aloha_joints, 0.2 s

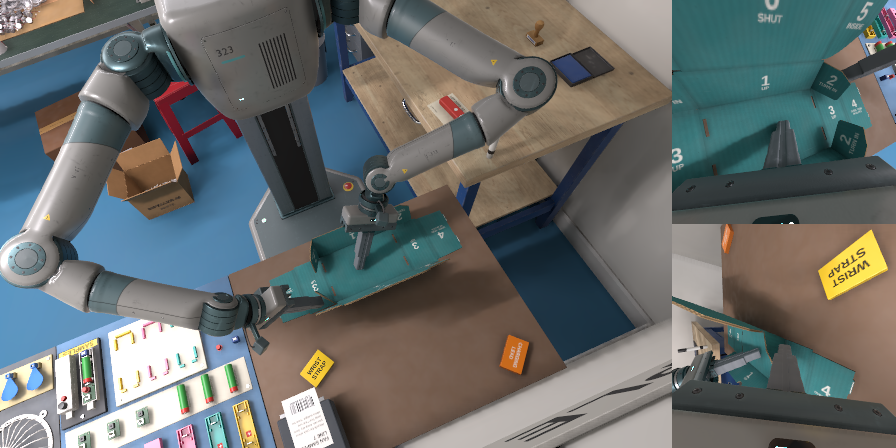R joints 78 45 -107 101 117 -34 34, 562 -85 49, -2 71 -71, -3 -71 -70, 0. L joints 78 36 -116 127 30 -53 109, 499 51 18, 35 -40 -84, -15 -91 37, 0. Torso joints 735. Base. Camera 890 -40 999, -47 7 -88, 36 92 -12
[1.368, 0.632, -2.028, 2.225, 0.524, -0.920, 1.899, 0.00, 1.358, 0.779, -1.866, 1.764, 2.036, -0.588, 0.594, 0.00, 0.735, 0.000, 0.000, 0.000]

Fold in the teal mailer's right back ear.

[1.361, 0.625, -2.033, 2.211, 0.529, -0.914, 1.896, 0.00, 1.418, 0.731, -1.949, 1.849, 1.906, -0.467, 0.758, 0.00, 0.735, 0.000, 0.000, 0.000]
